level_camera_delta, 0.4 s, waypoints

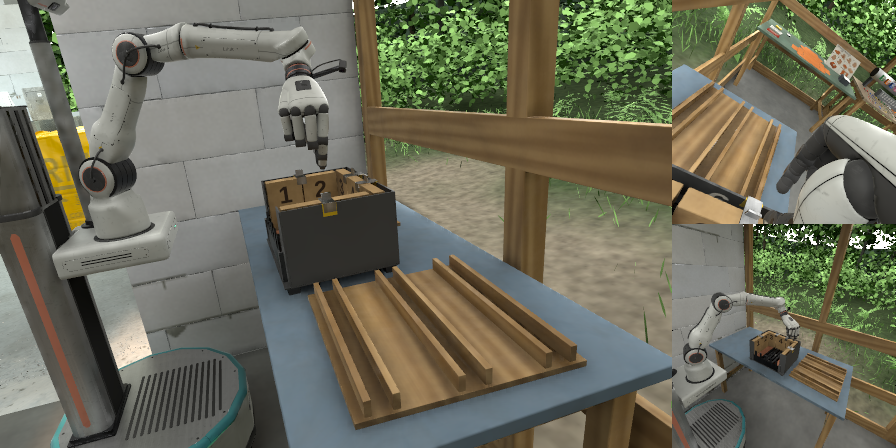R -53 162 950, 1 100 -4, 13 -4 -99, 12, tips 21 43 176, 22 90 178, 9 62 101, -14 56 88, -31 56 82. Base. Camera 475, -4 32 95, 99 11 0

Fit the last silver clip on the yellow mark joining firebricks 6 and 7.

R499479502504500500526t500482500i499517500m500500504r500500504l500500502 B500500500
